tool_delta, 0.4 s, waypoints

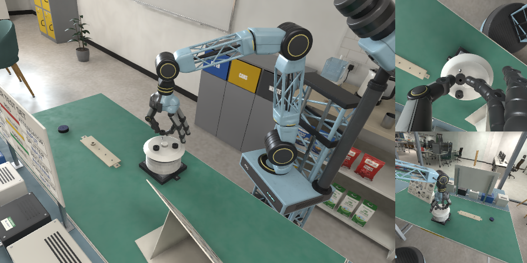R -68 647 915, -1 100 0, 98 1 -22, 20, tips 0 -24 175, 30 99 175, 0 19 178, -30 95 176. Base. Camera 826, 7 57 82, 99 -12 0

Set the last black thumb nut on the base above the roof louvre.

R502500501500500500485t500508497i500500500m500487495r500500500 B500500500
